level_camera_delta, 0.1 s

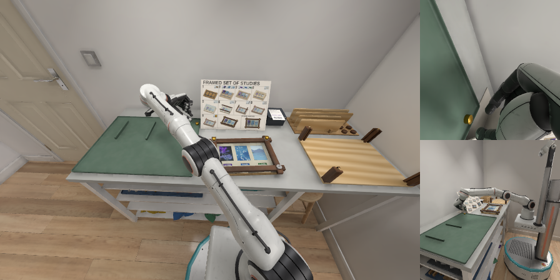R -126 528 737, 65 76 -1, 1 1 100, 14, tips 22 40 176, 22 89 177, 9 62 104, -14 58 93, -30 56 84. Base. Camera 609, 0 71 70, 100 0 0

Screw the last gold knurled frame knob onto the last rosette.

R498508511501500501503t500499500i499505501m499500501r499500501l501500501 B500500500
